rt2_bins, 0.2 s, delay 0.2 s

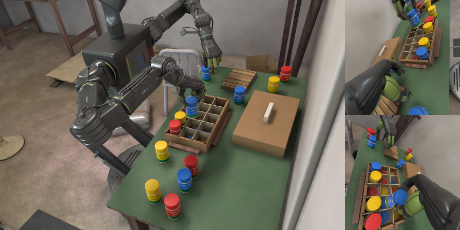R 386 -96 171, 0 -1 -100, 54 84 0, 40, tips 16 16 125, 24 71 125, 6 71 126, -10 43 56, -22 42 51. L 342 209 120, 0 0 -100, -69 73 -1, 55, tips 15 -12 124, 24 -82 125, 6 -82 125, -10 -40 66, -22 -39 60. Base. Camera 750 -857 821, -39 65 -65, 89 44 -10

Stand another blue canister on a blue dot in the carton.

0 127 128 127 128 128 128 189 128 128 128 128 128 128 128 128 128 128 128 128 128 128 128 115 165 126 128 128 127 108 128 128 128 128 128 128 128 128 128 128 128 128 128 128 128 128 128 128
